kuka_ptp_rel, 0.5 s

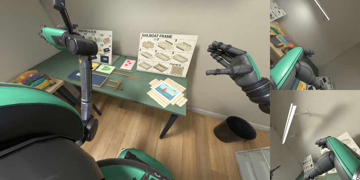R joints 22 23 -9 110 110 -41 9, 505 -56 341, -9 99 7, 92 6 38, 96, tips 15 -12 123, 21 106 124, 4 106 125, -13 107 122, -28 104 102. L joints 19 17 19 138 -58 -85 117, 376 532 428, 72 69 2, 69 -72 -4, 96, tips 15 12 123, 21 -106 124, 4 -106 125, -13 -107 122, -28 -104 102. Torso joints 237. Base. Head 28 43. Camera 130 38 524, 55 35 -76, 47 -88 -6

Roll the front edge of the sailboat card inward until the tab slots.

R: PTP_REL {A1 -0.44, A2 -6.09, A3 4.80, A4 3.09, A5 -7.43, A6 -5.38, A7 4.14}
L: PTP_REL {A1 14.22, A2 -29.03, A3 7.91, A4 2.28, A5 -9.31, A6 24.94, A7 -16.13}
SET_torso({t1 -30.2})
SET_base({forward 0.1, left -0.4, turn_left -0.04})
